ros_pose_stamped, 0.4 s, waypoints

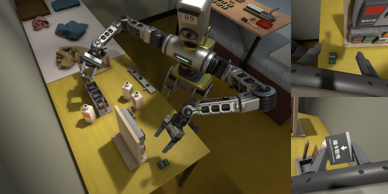R 495 -387 235, 85 49 -22, 50 -58 64, 57. L 543 169 178, 62 -18 -76, -51 -83 -22, 86. Base. Camera 877 344 995, -48 -38 -79, -62 78 0
right_pose: {position: {x: 0.4950, y: -0.3875, z: 0.2355}, orientation: {x: 0.636, y: 0.453, z: 0.622, w: 0.061}}
right_gripper: {position: 0.0571}
left_pose: {position: {x: 0.5428, y: 0.1690, z: 0.1783}, orientation: {x: -0.892, y: 0.291, z: -0.346, w: 0.011}}
left_gripper: {position: 0.0865}
base: {forward: 0.0000, left: 0.0000, turn_left: 0.000}

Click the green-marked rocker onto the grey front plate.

right_pose: {position: {x: 0.5000, y: -0.2385, z: 0.2465}, orientation: {x: 0.519, y: 0.490, z: 0.673, w: 0.194}}
right_gripper: {position: 0.0471}
left_pose: {position: {x: 0.5530, y: 0.1756, z: 0.1548}, orientation: {x: -0.837, y: 0.497, z: -0.227, w: 0.011}}
